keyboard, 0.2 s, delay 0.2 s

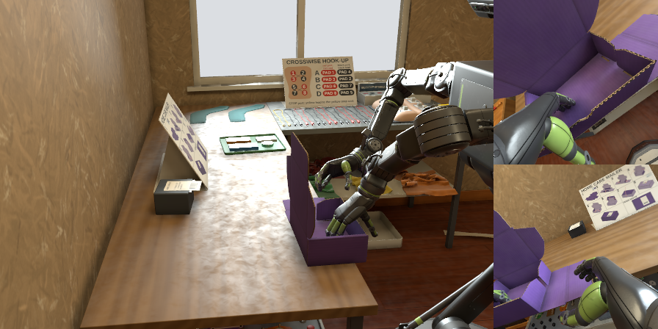R 272 628 1448, -26 46 -85, -96 -2 29, 73, tips 15 2 125, 21 91 125, 4 90 125, -13 91 121, -27 92 108. L 277 658 1153, 20 98 0, 98 -20 5, 96, tips 15 13 123, 21 -105 124, 4 -107 125, -13 -107 121, -28 -104 102. Base. Camera 1447, -1 36 93, 100 2 0

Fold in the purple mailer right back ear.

R> d4 f39 w3
